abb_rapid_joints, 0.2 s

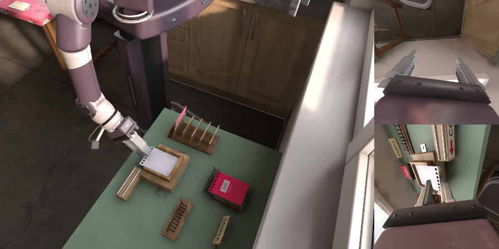R joints 70 39 69 66 90 45 98, 319 -434 62, 68 18 -71, -68 -18 -71, 22. L joints 19 23 13 109 0 35 -19, 408 309 272, 0 0 -100, 0 100 0, 94. Torso joints 821. Base. Camera 723 -688 796, -40 46 -79, 75 66 0
T_ROB_R: MoveAbsJ [69.6,38.6,69.3,65.8,89.7,44.6,98.5], vmax, fine, tool0;
T_ROB_R: g_MoveTo 22.5;
T_ROB_L: MoveAbsJ [19.3,22.9,13.5,108.6,0.1,35.1,-19.4], vmax, fine, tool0;
T_ROB_L: g_MoveTo 94.0;
Set_torso [820.9];
Set_base [0.0,0.0,0.0];

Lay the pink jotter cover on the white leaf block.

T_ROB_R: MoveAbsJ [70.0,35.2,69.0,68.9,86.7,44.1,98.4], vmax, fine, tool0;
